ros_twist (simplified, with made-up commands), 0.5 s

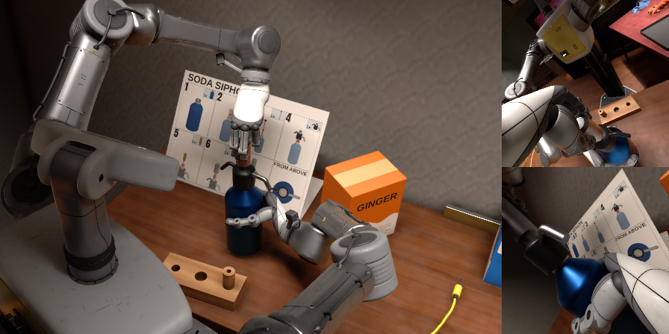R 574 270 127, -59 79 -18, 80 60 0, 71, tips 11 5 133, 25 95 135, 8 89 137, -10 95 132. L 585 256 309, 2 -3 -100, 81 59 0, 27, tips 15 -28 134, 26 -71 135, 7 -71 134, -11 -44 65. Base. Camera -215 -567 1212, 54 54 -64, 72 -69 3

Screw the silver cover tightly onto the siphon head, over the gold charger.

right_twist: {linear: {x: 0.000, y: 0.000, z: 0.000}, angular: {x: 0.00, y: 0.00, z: 0.00}}
right_gripper: {position: 0.056}
right_thumb: {thumb_x: 0.000, thumb_y: 0.000, thumb_z: 0.000}
right_index: {index_x: 0.000, index_y: 0.000, index_z: 0.000}
right_middle: {middle_x: 0.000, middle_y: 0.000, middle_z: 0.000}
right_ring: {ring_x: 0.000, ring_y: 0.000, ring_z: 0.000}
left_twist: {linear: {x: -0.001, y: 0.001, z: 0.000}, angular: {x: 0.04, y: -0.04, z: -1.83}}
left_gripper: {position: 0.012}
left_thumb: {thumb_x: 0.000, thumb_y: 0.000, thumb_z: 0.000}
left_index: {index_x: 0.000, index_y: 0.000, index_z: 0.000}
left_middle: {middle_x: 0.000, middle_y: 0.000, middle_z: 0.000}
left_ring: {ring_x: 0.000, ring_y: -0.002, ring_z: -0.006}
cmd_vel: {linear: {x: 0.000, y: 0.000}, angular: {z: 0.000}}
